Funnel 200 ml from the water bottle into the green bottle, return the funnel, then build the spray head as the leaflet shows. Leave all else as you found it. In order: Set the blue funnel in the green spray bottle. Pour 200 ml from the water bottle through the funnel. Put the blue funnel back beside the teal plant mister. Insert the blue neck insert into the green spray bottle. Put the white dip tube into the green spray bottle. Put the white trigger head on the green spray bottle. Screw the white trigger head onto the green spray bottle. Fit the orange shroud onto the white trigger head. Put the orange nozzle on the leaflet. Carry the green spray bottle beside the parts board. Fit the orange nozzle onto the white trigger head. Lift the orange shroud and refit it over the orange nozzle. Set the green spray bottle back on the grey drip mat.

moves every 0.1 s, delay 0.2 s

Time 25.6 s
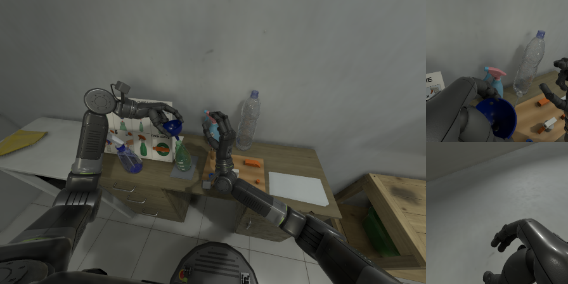C547 R502579347453464581564423502040t515519624i524575625m506574625r490540566l478540559e570622263 L464585349562574475463500407063t515493625i523416625m506413625r490458556l478458551e405604285 E507544

R542537522481515531500
R541535521482515529500
R540534520482514529500e477501500
R536530519484512526500e489495510
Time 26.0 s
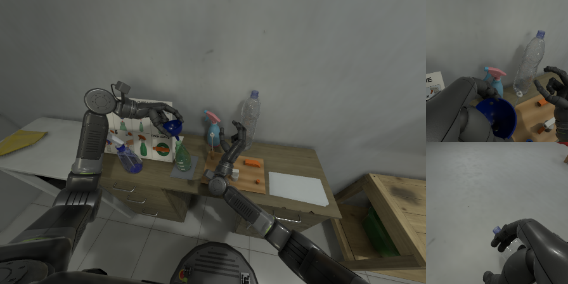C547 R520595357485474595591458502040t515519624i524574625m506574625r490540566l478540559e558627257 L465585349562574475463500407063t515493625i523416625m506413625r490458556l478458551e405604285 E507544

R531525517486510522500e497492516
R525519513489508518500e500492516
R518514509491507514500e502493514
R511507505
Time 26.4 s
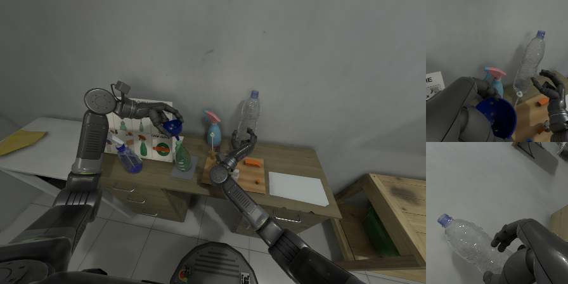C547 R535608364507493599599491492040t515519624i524575625m506574625r490540566l478540559e556624261 L465585349562574475463500407063t515493625i523416625m506413625r490458556l478458551e405604285 E507544

hold
hold
hold
R500499499500500501500 L505506498504500508500
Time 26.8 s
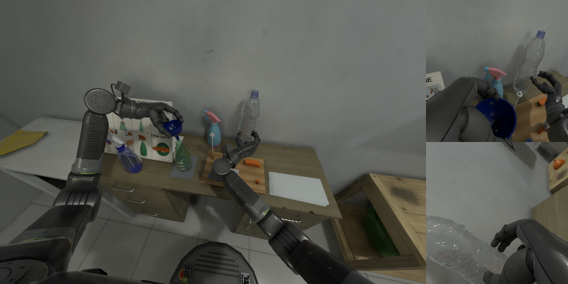C547 R539611366512500599599499488040t515519624i524575625m506574625r490540566l478540559e556623264 L465585348563574475463500407063t515493625i523416625m506413625r490458556l478458551e405604285 E507544

L509514497508499515500
L509520497508499514500
L506522497505500509500
L503520498502500504500t499488499i500506500r500499500
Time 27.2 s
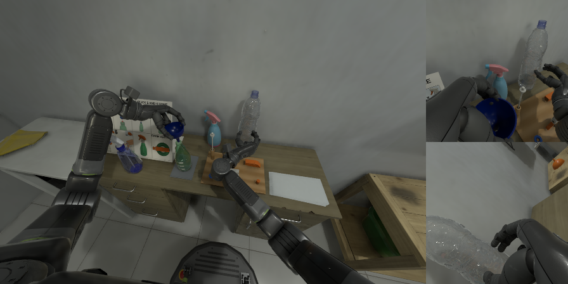C547 R539611366512500599599500488040t515519624i524574625m506574625r490540566l478540559e556623264 L466591348551584482463502407063t515493625i523416625m506413625r490458556l478458551e404603284 E507544

L501515499
L501508499
hold
hold
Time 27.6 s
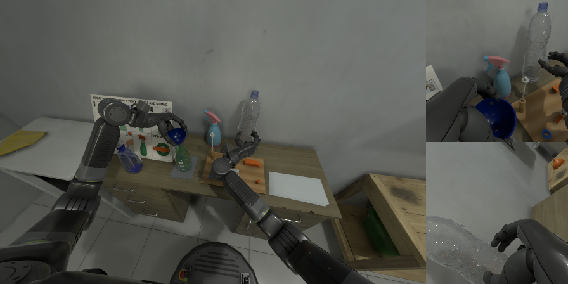C547 R539611366512500599599500488040t515519624i524575625m506574625r490540566l478540559e556623264 L467598348548586483463502407063t514492624i524416626m506413625r490457556l478458551e404606281 E507544

hold
Lt501488500
Rt500493501i500509500m500504500r500500502
Rt499475500i499528496m500519499r499501515l501498506
Rt498459493i498541490m499536494r497523541l499506530
Rt500456484i497543483m498542488r495567544l494541544
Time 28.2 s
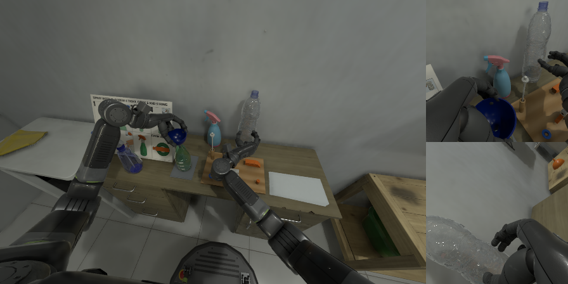C547 R539611366512500599599500488058t515510625i524586625m507581625r490540570l479539561e556623264 L467597348548586483463502407063t514493624i524416626m506413625r490457556l478458551e404606281 E507544

Rt501469482i498528485m498535485r497581523l489578522
Rr501559499l490573497 Lt502488500
Rm499510494r502525492l497544479
Rt500499498r501513493l502513489
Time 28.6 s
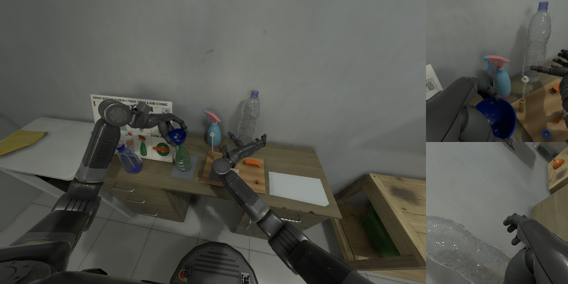C547 R539611366512500599599500488096t515465608i521629608m505627611r486618611l469609598e556623264 L467597348548586483463502407063t514493624i524416626m506413625r490457556l478458551e404606281 E507544

R501499501t500502502i500498502m500497502r500502501l504498502
R503498510t500504505i500495505m500494505r500498503l502498502e503493511
R505498520i500496504l501497503e505487521
R506499528t500504504i500495504m500495504r500495504l501497503e504482526
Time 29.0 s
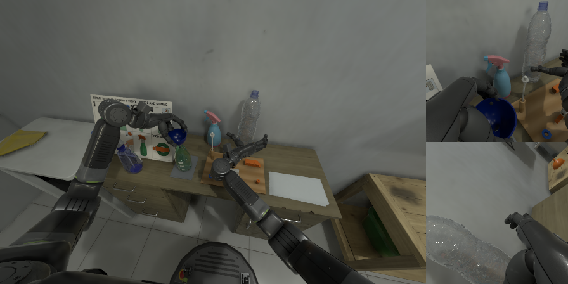C547 R539611368512500599599500488096t515466609i521627609m504627611r488626609l471619590e556622265 L467597348548586483463502407063t515493624i524416626m506413625r490457556l478458551e404606281 E507544

R506500531t500504503i500495504m500495504r500495504l501498502e503480528
R505499529i500495504m500495504r500495504l501497503e503479527
R505498525t500503502i500495504m500495504r500495504l500496504e502479524
R504498521t500503502i500495504m500495504r500494504e501481520
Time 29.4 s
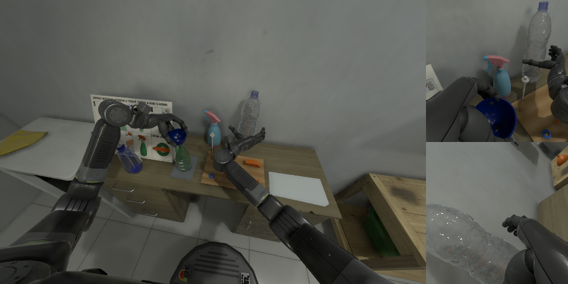C547 R541611380512499599599500488096t515471613i521621614m504620617r488620614l472617593e557614276 L467598348548586483463502407063t515493624i524416626m506413625r490457556l478458551e403606281 E507544

R504498516t500503502i500495504m500494504r500494504l500495504e500484516
R503500508t500504502i500494504m500494503r500494503l500495504e500490510
Rt500504502i500493504m500494503r500494503l500500499e500495504
R500499499t500504503i500492504m500495503r500494503
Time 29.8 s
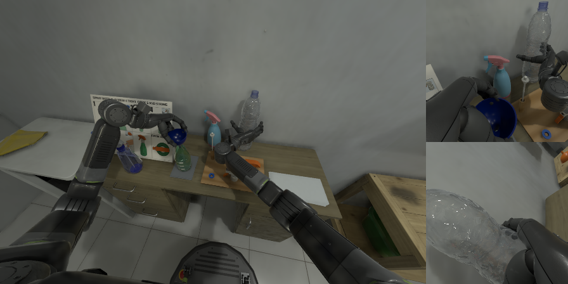C547 R542611387512499599599500488096t515476616i521615619m504613622r488612619l472611598e558608283 L467598348548586483463502407063t515493624i524416626m506413625r490457556l478458551e403606281 E507544

Rt500504503i500493504m500495503r500495502
Rt500504503i500494503m500495502r500495501
Rt500506503i500496502m500494501r500495500
Rt500507503i500496501m500495500r500495500
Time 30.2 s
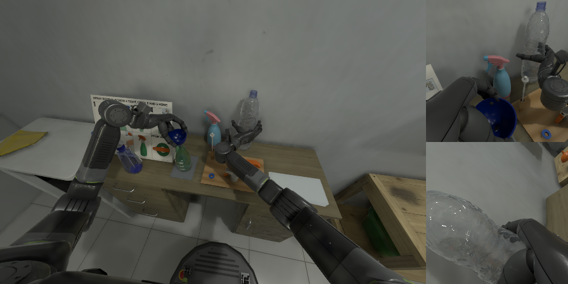C547 R542612387512500599599500488096t515481620i521606624m504607625r488605622l473610598e558608283 L467598348548586483463502407063t515493624i524416626m506413625r490457556l478458551e403606281 E507544

Rt500507503i500501500m500495500r500495500
Rt500505502m500495500r500495500
Rt500504501m500495500r500495500
Rt500499500i500501500m500495500r500495500
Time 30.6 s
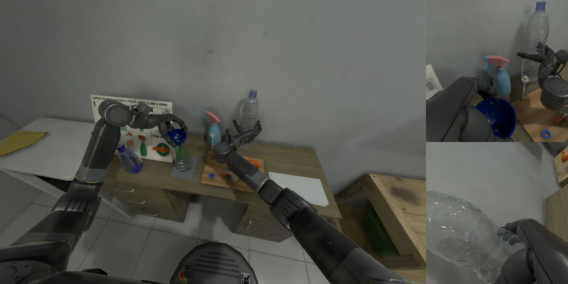C547 R542612387512500599599500488096t515488623i521605624m504600625r488599622l473610598e558608283 L467598348548586483463502407063t515493624i524416626m506413625r490457556l478458551e403606281 E507544

Rm500495500r500495500
Rm500495500r500495500
Rm500495500r499495500
Rm500495500r499495500
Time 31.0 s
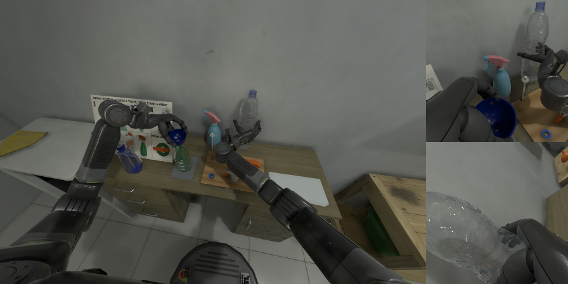C547 R542612387512500599599500488096t515487623i521606624m504594625r488592621l473610598e558608283 L467598348548586483463502407063t515493624i524416626m506413625r490457556l478458551e403606281 E507544

Rm500495500r499500500
Rm500495500r500501500
R501499499500500500500m500495500
Rt500506502i500497501m500499500r500499500l499494504
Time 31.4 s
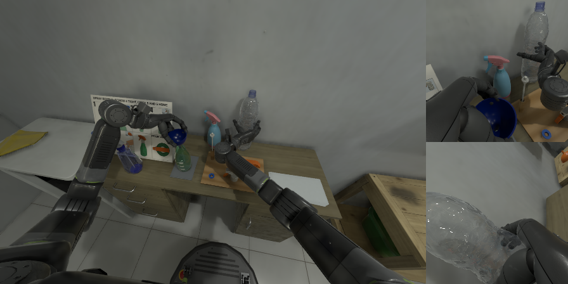C547 R542612387512500599599500488095t515487623i521606624m504588625r487592621l472610598e558608283 L467598348548586483463502407063t515493624i524416626m506413625r490457556l478458551e403606281 E507544

Rt500518504i499491502m500497499r500498500
Rt501529504i499486503m500494499r500497500
Rt500530504i500487503m500491499l500499501
Ri500488503r500499500l500499501 Lt499488499
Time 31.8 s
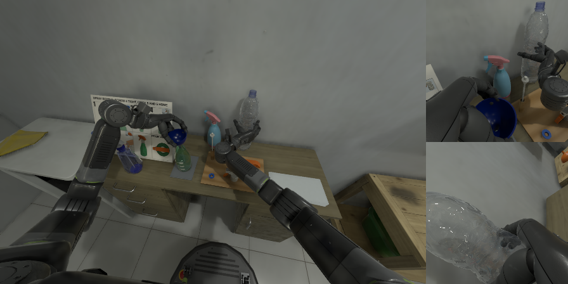C547 R542612387512500599599500488085t516494624i521601626m504587625r487590621l472603603e558608283 L467598348548586483463502407063t515493624i524416626m506413625r490457556l478458551e403606281 E507544

Rt499521502i500488502m500492499
Ri500489502
R500495498m500491499
R497479494500499498500t498518502i500494502r500498501l501500500
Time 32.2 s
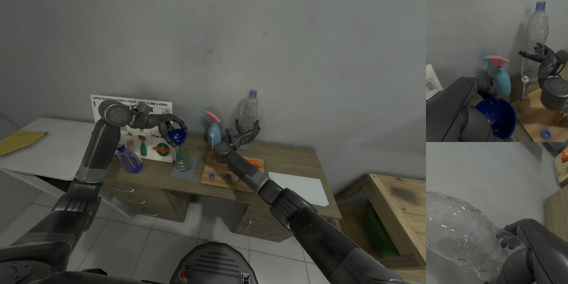C547 R542612387512500599599500488076t516500626i521596627m504586625r487590621l472603603e558608283 L467598348548586483463502407063t514492624i524416626m506413625r490457556l478458551e403606281 E507544

R491464485499499494500 Lt501488500
R480463468498497488500e514506494
R470471454496495483500i500488503r501496500l500501500e515510490
R465479447495495479500e514510489
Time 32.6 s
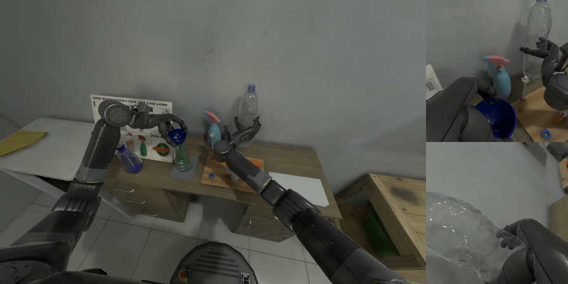C547 R538601381510501599599491490080t514497625i521600626m504586626r487590622l473603603e561609281 L467598348548586483463502407063t514492624i524416626m506413625r490457556l478458551e403606281 E507544

R464482448496495477500e510507491
R466489454496495475500i500491502r500499500e508505493 L500499499
R469495462495495473500e507503496
R473501470495496472500e506500499
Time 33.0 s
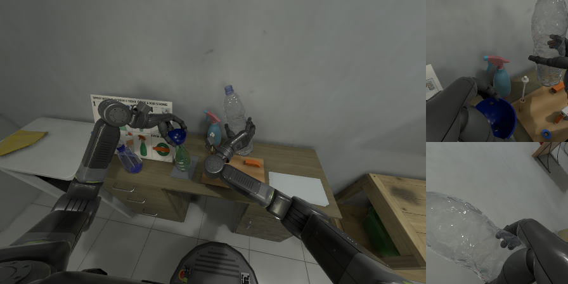C547 R523595361504506600592461499080t515497625i521598627m504586626r488589622l473603603e566613278 L467597348548586483463502407063t514492624i524416626m506413625r490457556l478458551e403606281 E507544

R476504477496497473500
R480505483497497475500
R484505486497497479500e503503496
R488504489497498484500e501507492
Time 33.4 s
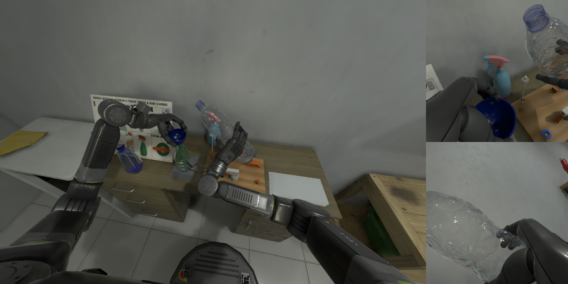C547 R513597351502511599572431506080t515498625i520600626m504586626r487589622l473603603e568613277 L467598348548586483463502407063t514492624i524416626m506413625r490457556l478458551e403606281 E507544

R491503491498499488500 Lt502488500i499506500
R495501495499499493500
Rt498520502i501489502m501492499r500498500l499502499
hold
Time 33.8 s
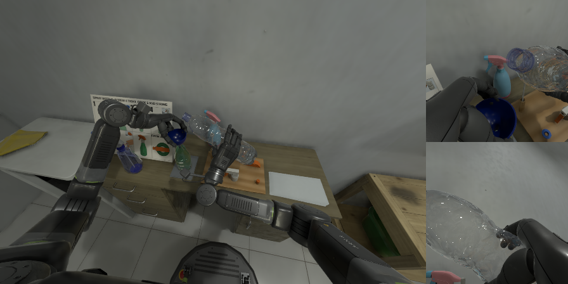C547 R509598348502514599559420510080t515497625i520600626m504586626r487589622l473603603e568615275 L467598348548586483463502407063t515492624i524416626m506413625r490457556l478458551e403606281 E507544

R501498499500500499500
Rt497519502i501493502m500491499r500497500l500499501
hold
R501498499499500496500
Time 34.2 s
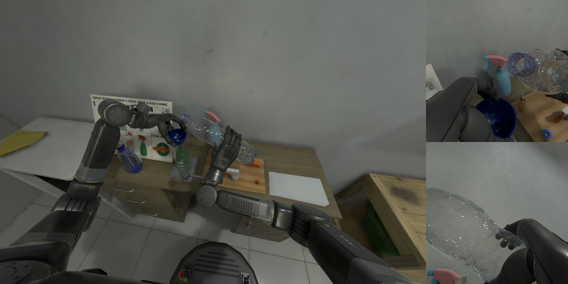C547 R509598348502514599558419510078t515499626i521598627m504586626r487590622l472604602e569614275 L467598348548586483463502407063t516492624i524416626m506413625r490457556l478458551e403606281 E507544

R501499499498501491500
R501499499498501487500
R501499498497501484500
R503497498497501483500t497518502l500501499 Lt499488499
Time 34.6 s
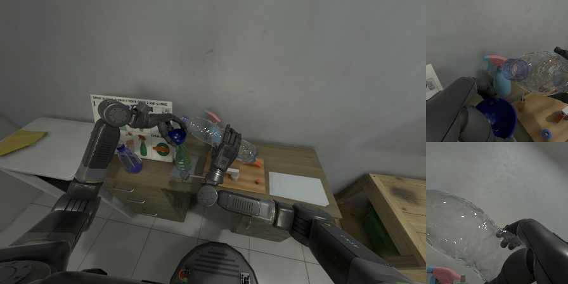C547 R509599348504515599550414511080t515498625i521600626m504586626r487590622l472603603e570614275 L467598348548586483463502407063t516492624i524416626m506413625r490457556l478458551e403606281 E507544

R503494498497501482500
R504491499498501482500e514490507
R505489499498500483500m501492499l500502499e516488508
R505487499498500484500e515488507
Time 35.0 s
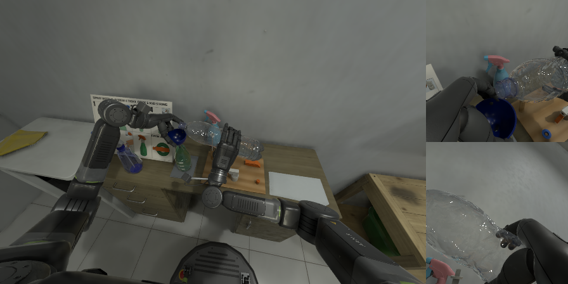C547 R510597348510518598529405514081t515497625i521600626m504586626r487590622l472604602e575611277 L467598348548586483463502407063t515492624i524416626m506413625r490457556l478458551e403606281 E507544

R503487498498500485500e513489505
R502488498499500488500e510491505
R502490498499500491500e508493504
R501492499499500494500 L501499499
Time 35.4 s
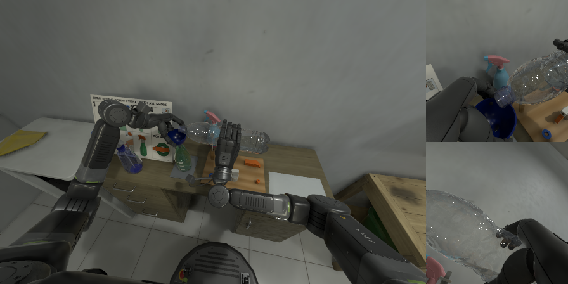C547 R511593347513517598510402516081t514497625i521600626m504586626r487590622l472605601e580607279 L467598348548586483463502407063t514492624i524416626m506413625r490457556l478458551e403606281 E507544

R501495499t502527502i499485502m500489498
hold
hold
Rt500526501i500488501m500488498
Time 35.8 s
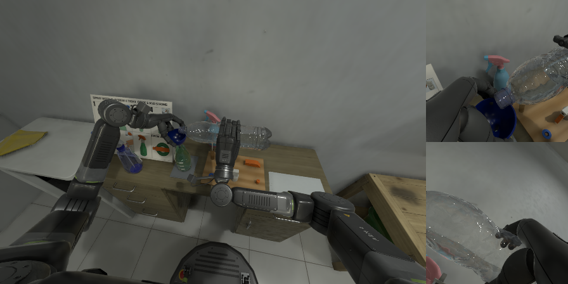C547 R511591347514518597505402517076t516499626i521595627m504586626r487590622l472605601e581606280 L467598348548586483463502407063t514492624i524416626m506413625r490457556l478458551e403606281 E507544

hold
Lt501488500
hold
Rt499524500i500489501m501487498
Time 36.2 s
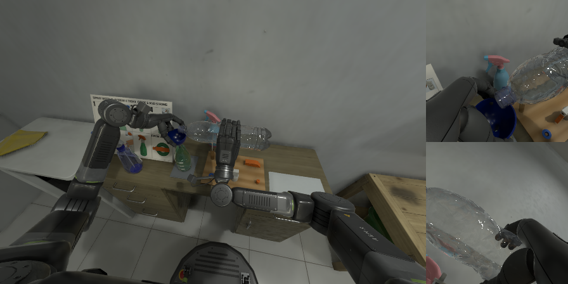C547 R511591347514518597505402517072t517502626i520593627m503586626r487590622l472605601e581606280 L467598348548586483463502407063t514492624i524416626m506413625r490457556l478458551e403606281 E507544

hold
hold
hold
hold
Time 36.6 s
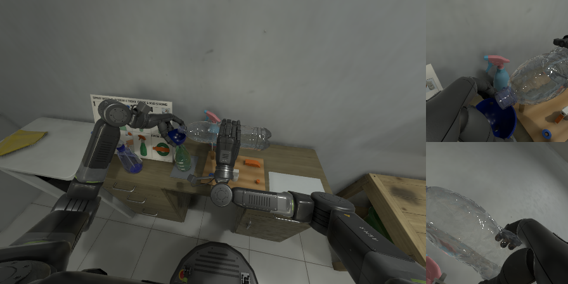C547 R511591347514518597505402517070t517504626i520592627m504586626r487590622l472605601e581606280 L467598348548586483463502407063t515492624i524416626m506413625r490457556l478458551e403606281 E507544

hold
R501497499500500497500
R501496499499501495500
R501494498499501495500
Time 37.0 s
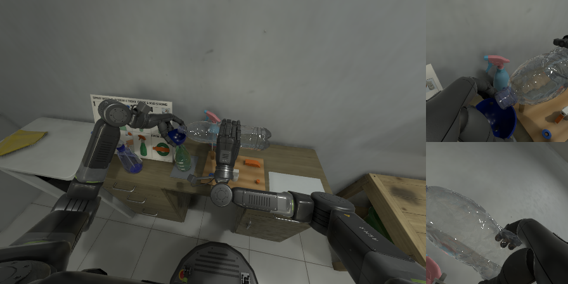C547 R511591347514517597504402517070t518504626i520592627m504586626r487590622l472605601e581606280 L467598348548586483463502407063t515492624i524416626m506413625r490457556l478458551e403606281 E507544

R500492498499500495500
R500492499500500496500
R500492499500500496500
R500493499499500496500
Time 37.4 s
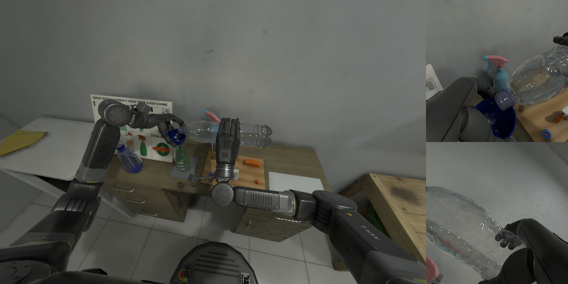C547 R511589347516517597497402518070t517504626i520592627m504586626r487590622l472605601e582605281 L467598348548586483463502407063t515492624i524416626m506413625r490457556l478458551e403606281 E507544

R501493499499500496500
R501494499500500497500
R501495498500500498500
R501496498500500498500
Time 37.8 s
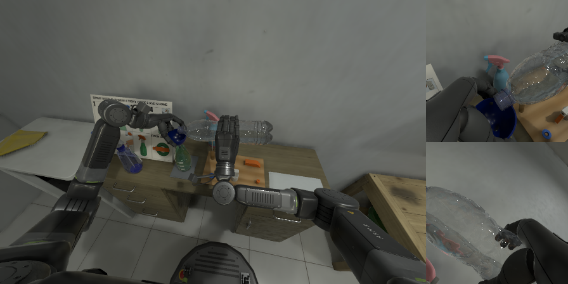C547 R511587348517517597493402519070t517504626i520592627m504586626r487590622l472605601e583604281 L467598348548586483463502407063t515492624i524416626m506413625r490457556l478458551e403606281 E507544

R501496499
R500496499500500499500
R500496499
hold
